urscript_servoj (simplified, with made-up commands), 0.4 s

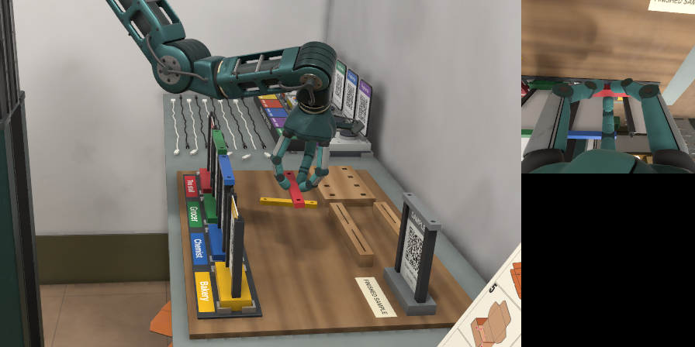R joints 36 36 70 38 -113 96, 476 -229 171, -13 -1 -99, -45 -89 7, 18, tips 0 -17 151, 12 7 150, -19 11 153. Torso joints 791. Base. Camera 202 -1348 633, 16 92 -36, 99 -16 5
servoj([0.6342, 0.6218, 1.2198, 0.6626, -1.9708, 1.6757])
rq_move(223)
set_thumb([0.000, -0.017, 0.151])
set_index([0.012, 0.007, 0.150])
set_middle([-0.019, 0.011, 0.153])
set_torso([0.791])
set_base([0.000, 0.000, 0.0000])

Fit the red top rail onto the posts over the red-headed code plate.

servoj([0.4115, 0.5207, 1.4731, 0.6944, -1.9383, 1.9690])
rq_move(249)
set_thumb([0.000, -0.012, 0.149])
set_index([0.008, 0.004, 0.148])
set_middle([-0.007, 0.004, 0.147])
set_base([0.000, 0.000, 0.0001])
